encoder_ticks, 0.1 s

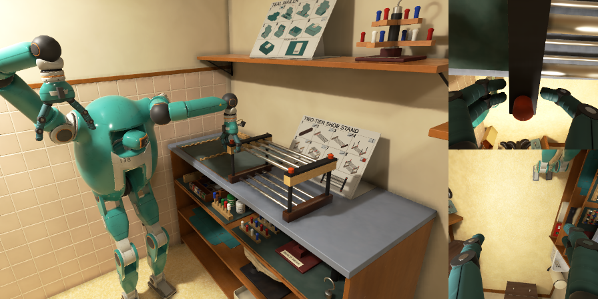R joints -10 146 39 83 -39 99 114, 400 -308 1252, 0 0 -100, -1 100 0, 126, tips 0 -75 146, 12 74 147, -12 74 147. L joints 117 -12 106 104 85 94 -80, 455 340 1006, 0 1 -100, 98 -20 0, 50, tips 0 34 131, 12 -33 132, -12 -33 132. Torso joints 469. Base. Camera 1345 -520 1485, -69 63 -36, 69 73 -4
1939,3707,2497,2987,1600,3169,3343,126,0,-75,146,12,74,147,-12,74,147,3380,1917,3260,3230,3011,3113,1134,50,0,34,131,12,-33,132,-12,-33,132,469,0,0,2048

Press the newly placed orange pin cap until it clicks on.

1939,3707,2497,2987,1600,3169,3343,126,0,-75,146,12,74,147,-12,74,147,3354,1906,3275,3238,3042,3092,1132,50,0,35,131,12,-33,132,-12,-33,132,469,0,0,2048
